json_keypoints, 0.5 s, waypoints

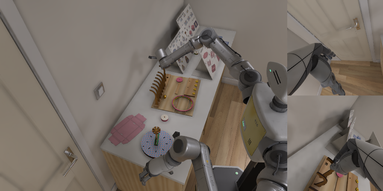R 566 -729 206, 2 -1 -100, -25 -97 0, 0, tips 18 45 134, 18 59 135, 7 49 68, -11 47 60. L 569 248 414, 0 0 -100, -96 -29 0, 104, tips 9 10 133, 25 -112 135, 6 -113 135, -11 -113 131. Base. Camera 531 625 1310, 11 -68 -73, -99 -8 -7
{"right": {"points": [563.1, -728.4, 326.3, 568.0, -719.4, 206.3, 563.1, -738.8, 206.3], "thumb": [17.7, 45.1, 133.8], "index": [18.1, 58.9, 134.8], "middle": [7.2, 48.8, 67.9], "ring": [-10.6, 47.1, 60.1]}, "left": {"points": [569.6, 248.2, 534.3, 510.2, 229.7, 414.4, 628.4, 266.1, 414.1], "thumb": [8.8, 9.9, 133.1], "index": [24.9, -112.4, 134.9], "middle": [6.5, -112.6, 135.3], "ring": [-11.3, -113.2, 131.3]}, "base": [0.0, 0.0, 0.000]}

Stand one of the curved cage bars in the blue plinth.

{"right": {"points": [570.3, -720.0, 471.0, 572.5, -710.2, 351.0, 576.0, -729.9, 351.2], "thumb": [20.4, 71.0, 121.4], "index": [22.5, 33.7, 122.2], "middle": [7.2, 48.8, 67.7], "ring": [-10.6, 47.2, 60.2]}, "left": {"points": [568.9, 248.4, 534.6, 509.5, 229.8, 414.8, 627.7, 266.1, 414.4]}, "base": [-0.2, 0.1, 0.000]}
